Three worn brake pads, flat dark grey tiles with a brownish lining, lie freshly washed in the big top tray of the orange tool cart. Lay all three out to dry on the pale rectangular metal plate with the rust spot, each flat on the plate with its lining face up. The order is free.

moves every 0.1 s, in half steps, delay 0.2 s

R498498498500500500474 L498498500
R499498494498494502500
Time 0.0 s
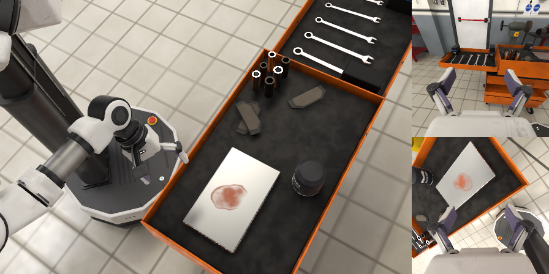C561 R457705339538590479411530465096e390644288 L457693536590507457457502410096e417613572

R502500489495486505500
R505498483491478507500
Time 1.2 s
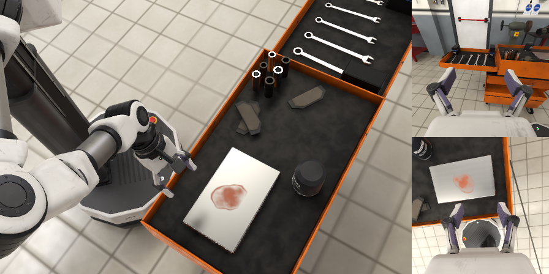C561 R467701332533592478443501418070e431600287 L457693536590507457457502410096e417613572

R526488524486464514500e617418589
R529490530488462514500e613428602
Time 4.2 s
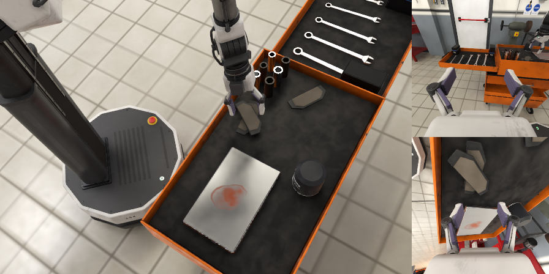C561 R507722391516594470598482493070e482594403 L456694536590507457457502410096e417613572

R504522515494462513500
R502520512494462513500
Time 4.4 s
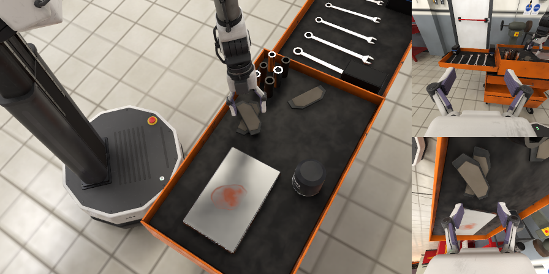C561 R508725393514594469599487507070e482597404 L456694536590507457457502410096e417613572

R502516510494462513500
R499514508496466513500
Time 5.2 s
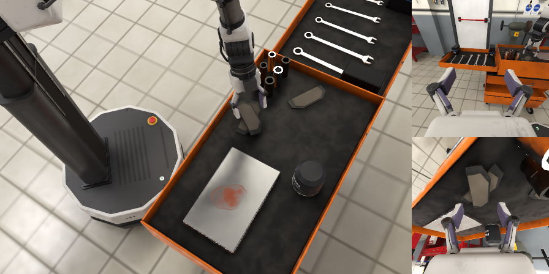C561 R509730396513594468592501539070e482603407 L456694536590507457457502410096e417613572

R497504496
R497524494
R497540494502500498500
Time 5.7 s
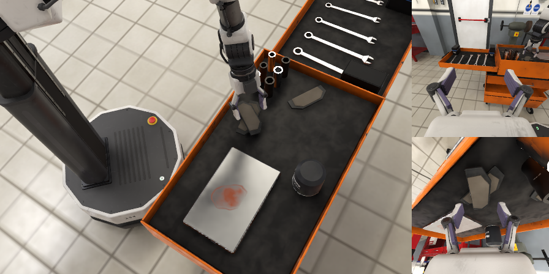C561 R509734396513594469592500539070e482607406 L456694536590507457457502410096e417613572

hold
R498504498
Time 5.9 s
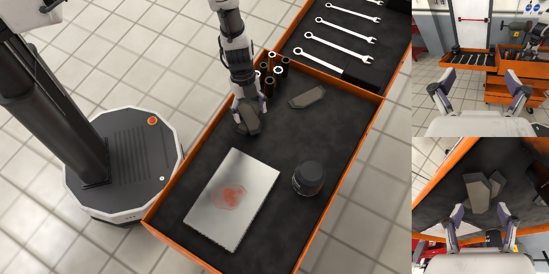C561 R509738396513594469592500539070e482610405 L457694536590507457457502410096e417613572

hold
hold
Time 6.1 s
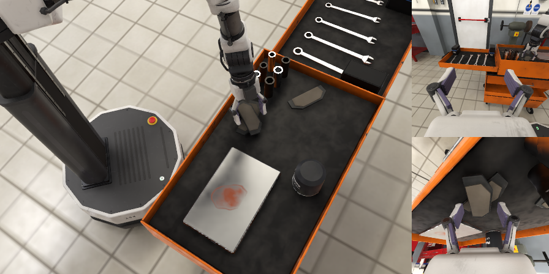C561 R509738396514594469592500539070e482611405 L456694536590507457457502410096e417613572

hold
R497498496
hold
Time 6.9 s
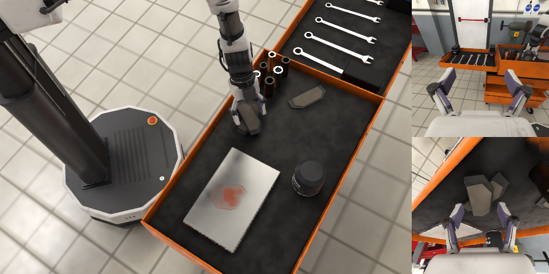C561 R508738396514594469592499539070e482611405 L456694536590507457457502410096e417613572

R497498496500498500460
R497498496500500500460
R498500498500500500460
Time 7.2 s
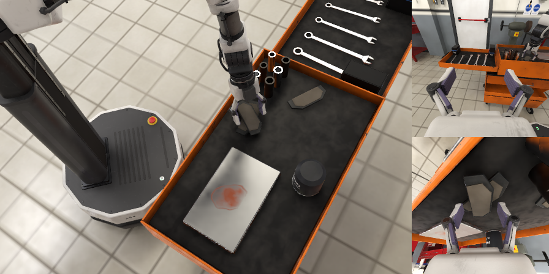C561 R508738395514594469592500540064e482610405 L456694536590507457457502410096e417613572

R498500498500500500490
R497500496500500500490
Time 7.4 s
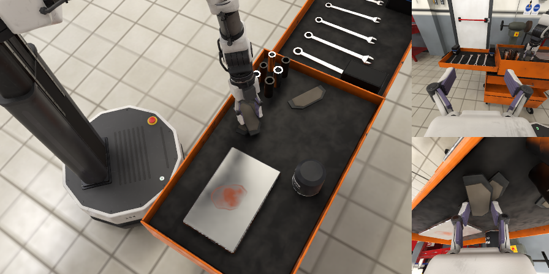C561 R508738395514594469592500539045e482610405 L456694536590507457457502410096e417613572

R497500496500500500490
hold
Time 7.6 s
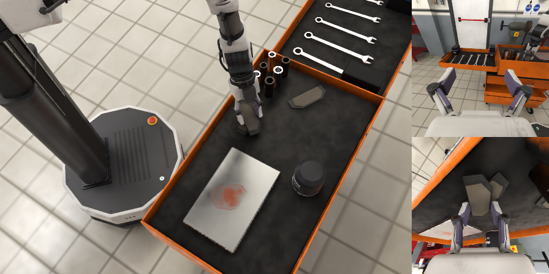C561 R508738395514594469592500540045e482610405 L456693536590507457457502410096e417613572

hold
hold
hold
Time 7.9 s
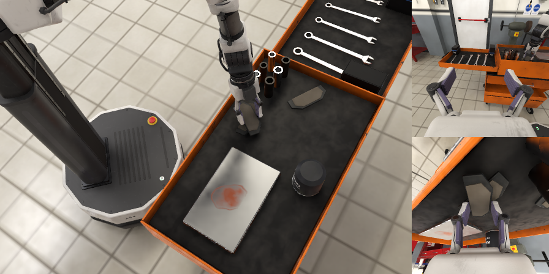C561 R508738395514594469592500540045e482610405 L456694536590507457457502410096e417613572

R496476486500496500500
R495452470500492500500
R495440444500482498500
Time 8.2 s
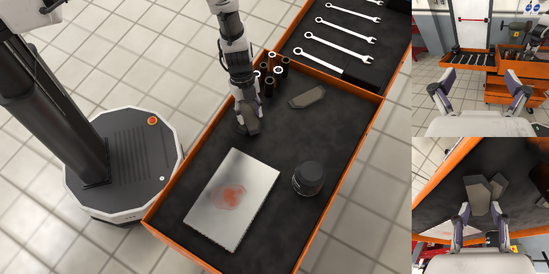C561 R508738395514594469592500540045e482610405 L456694536590507457457502410096e417613572

R491446420500472500500
R491460404500464500500
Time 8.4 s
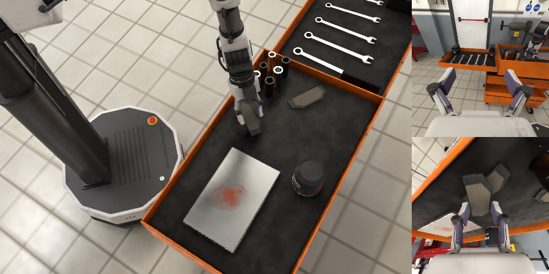C561 R509732392515594470590499543045e483606404 L457694536590507457457502410096e417613572

R490474398500460500500
R490488396500460500500
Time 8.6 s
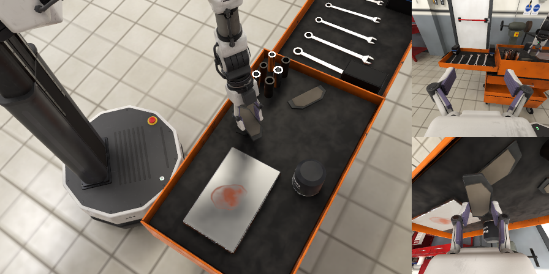C561 R508727384519594472585499553045e484600398 L456694536590507457456502410096e417613572

R490498398500460500500
R491510404498462500500
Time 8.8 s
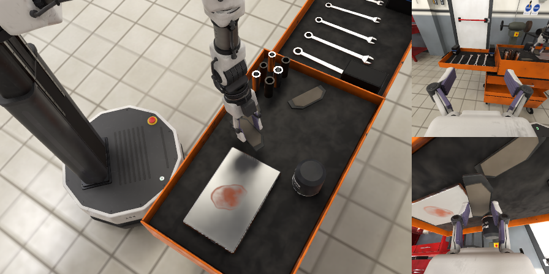C561 R507725371523594476575499567045e487596382 L456693536590507457457502410096e417613572

R493520416498466500500
R495530432498472498500
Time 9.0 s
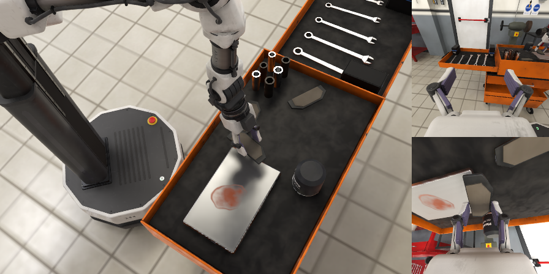C561 R506726362526594479565499576045e488597369 L457693536590507457457502410096e417613572

R496536450500478498500
R495534470
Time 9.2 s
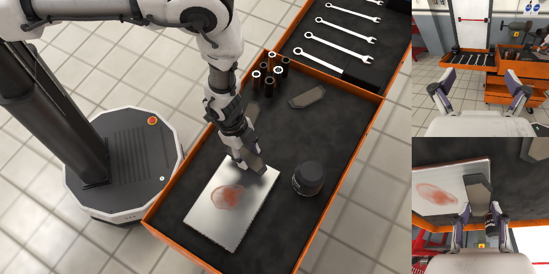C561 R506730354528594482557499582045e487600361 L456693536590507457457502410096e417613572

R496526486500496500500
R495514495
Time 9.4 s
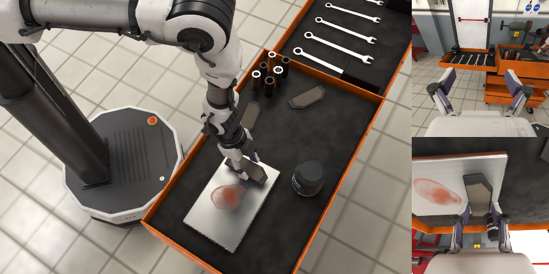C561 R506733351529594483552499585045e487604358 L457693535590507457457502410096e417613572

R498504498
hold
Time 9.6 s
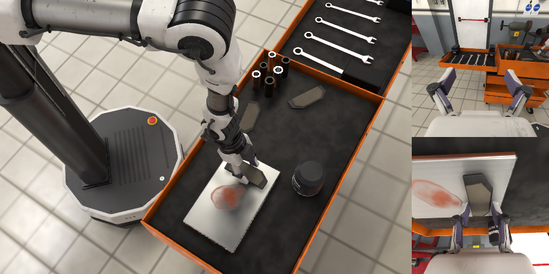C561 R506736350529594483552499585045e487606358 L457693536590507457457502410096e417613572

hold
hold
hold
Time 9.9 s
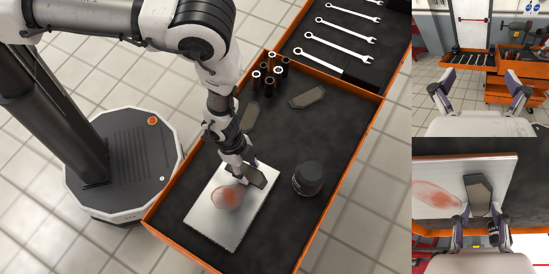C561 R506736350529594483552499585045e487606358 L457693536590507457457502410096e417613572

hold
R498498502
R499498504
hold
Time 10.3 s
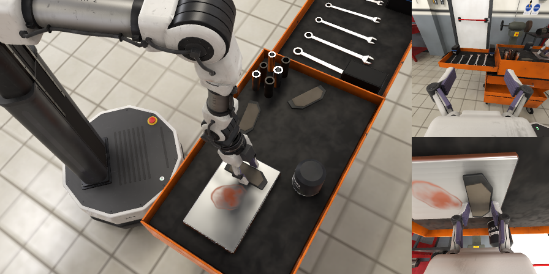C561 R506736350529594483552499585045e487606358 L457693536590507457457502410096e417613572

hold
hold
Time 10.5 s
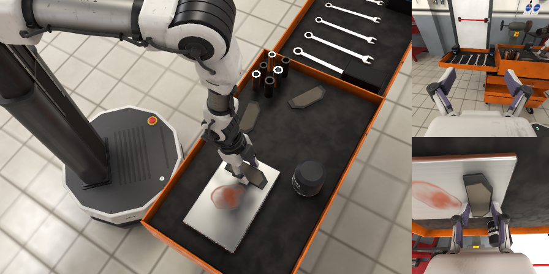C561 R506736351529594483552499585045e487606358 L457693536590507457457502410096e417613572

R498498498500500500524
hold
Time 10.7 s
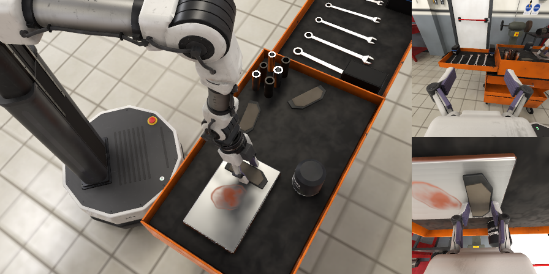C561 R506736351529594483552499585045e487606358 L457693536590507457457502410096e417613572

hold
hold
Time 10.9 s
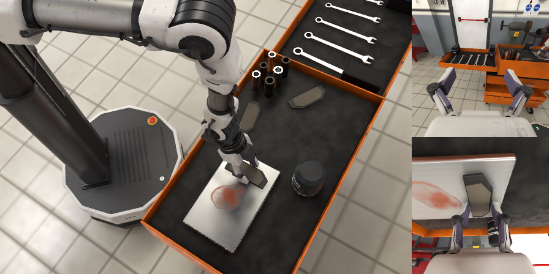C561 R506736351529594483552499585057e487606358 L457693536590507457457502410096e417613572

hold
hold
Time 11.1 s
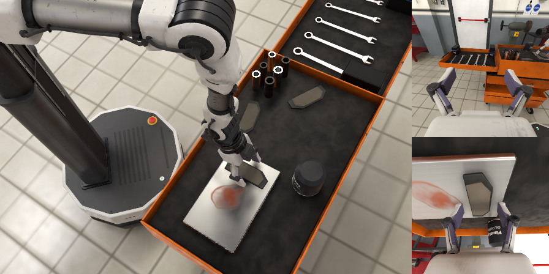C561 R506736351529594483552499585069e487606358 L456693536590507457457502410096e417613572

R503476506500498500500
R510454515502494498500
R528442536501482496500
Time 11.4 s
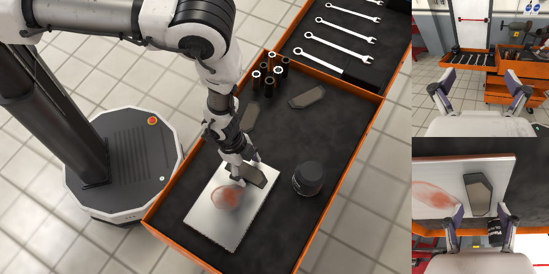C561 R506736351529594483552499585069e487605358 L457694536590507457457502410096e417613572

R543448556499470496500
R556460572499462496500
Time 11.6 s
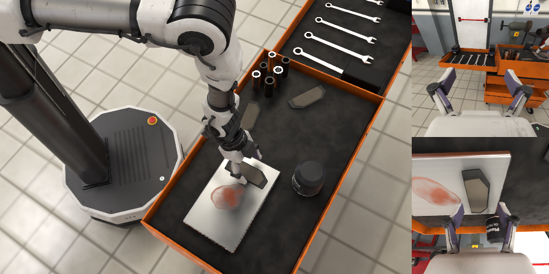C561 R507730353530594484550498587069e487599358 L457693536590507457457502410096e417613572

R559472578499460494500
R561480579501460494500
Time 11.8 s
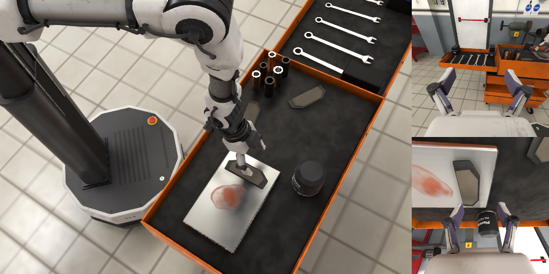C561 R513725359533593488539498592069e487596363 L456693536590507457457502410096e417613572

R561486581501460494500
R561492581501460494500
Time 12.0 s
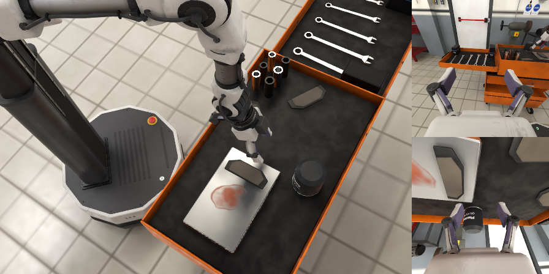C561 R519723367536593492526498596069e487595369 L457694536590507457457502410096e417613572

R561496581501460494500
R561500581501460494500
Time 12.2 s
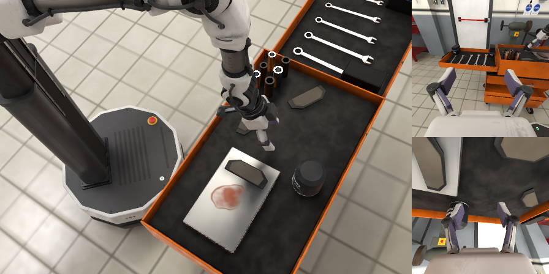C561 R525722375539592497513498599069e488595375 L457694536590507457457502410096e417613572

R561502581501460494500
R559508578501460494500
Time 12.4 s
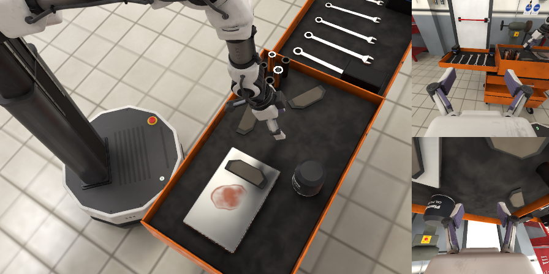C561 R531722383540591502499498600069e487597380 L456693536590507457457502410096e417613572

R556508574503462493500
R544512562501468494500
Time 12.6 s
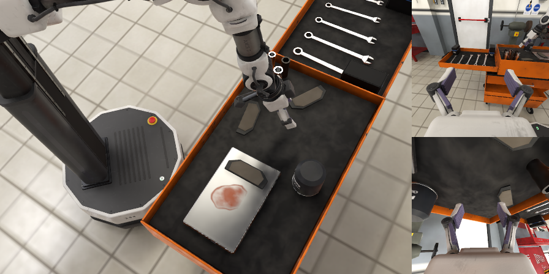C561 R538722392541591507486498599069e487600384 L456694536590507457457502410096e417613572

R534510549501476494500
R526512538501480496500
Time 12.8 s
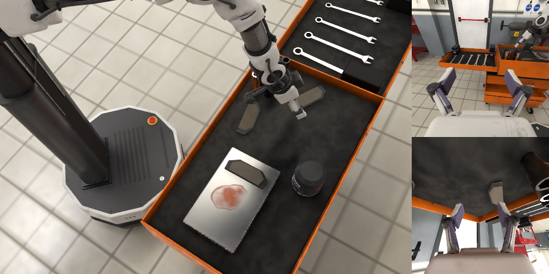C561 R544723399542590513473498596069e487604387 L456694536590507457457502410096e417613572

R524512535502480498500
R523516533502480498500
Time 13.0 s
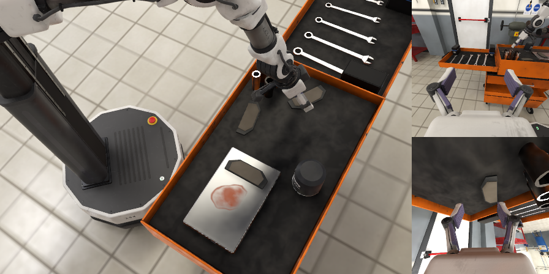C561 R547725404542589516466499594069e487607389 L457694536590507457457502410096e417613572

R521518531501482496500
R516524524502488498500
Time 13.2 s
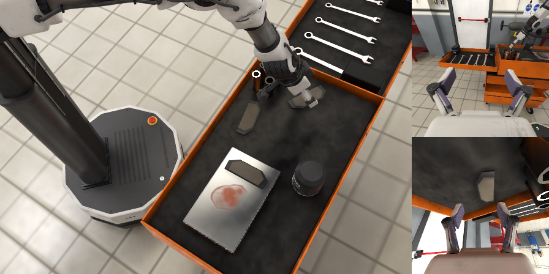C561 R549726406541589518461499592069e486609389 L456694536590507457457502410096e417613572

R510524515500494498500
R503518508
